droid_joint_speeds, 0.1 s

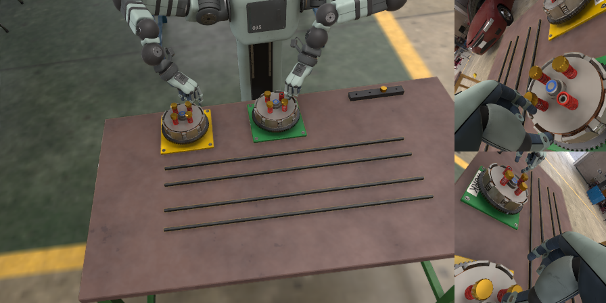R joints 160 67 27 110 49 -36 -101, 432 -304 159, -1 0 -100, 50 87 0, 35, tips 12 6 105, 12 72 106, 5 36 62, -9 34 55. L joints 113 38 83 125 58 6 -47, 428 42 123, 0 0 -100, -68 73 0, 18, tips 12 -17 105, 14 -60 105, 5 -36 62, -8 -34 55. Torso joints 663. Base. Camera 1398 -192 1052, -63 -1 -78, 9 99 -9

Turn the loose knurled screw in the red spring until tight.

[0.04, 0.03, -0.01, 0.04, 0.02, 0.02, -0.01, 0.56, 0.000, 0.000, 0.000, 0.000, 0.000, 0.000, 0.000, 0.000, 0.000, 0.000, 0.000, 0.000, -0.15, -0.27, 0.15, -0.24, 0.10, 0.07, 0.01, 0.79, 0.000, 0.000, 0.000, -0.010, -0.009, -0.002, 0.000, 0.000, 0.000, 0.000, 0.000, 0.000, 0.006, 0.001, 0.004, 0.01]
